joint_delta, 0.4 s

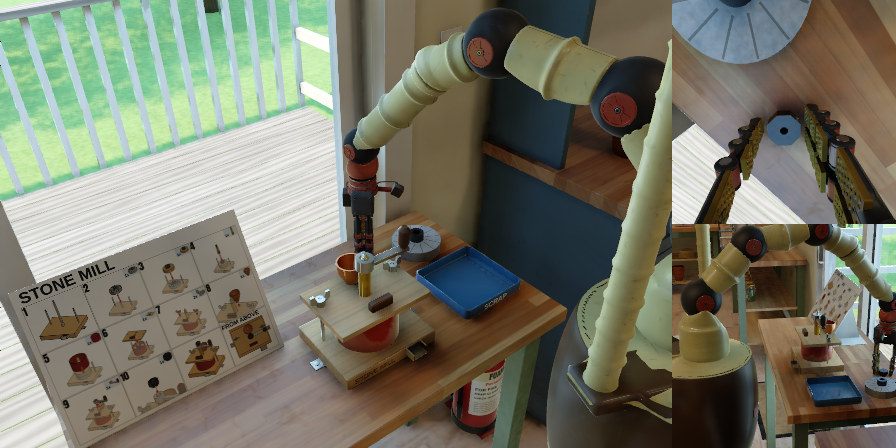R joints -32 45 26 68 0 42 -40, 618 375 26, 0 0 -100, -96 29 0, 45. Torso joints 258. Camera -508 666 892, 81 -16 -56, -23 -97 -5

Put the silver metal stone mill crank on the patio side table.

R500494500503500502500505
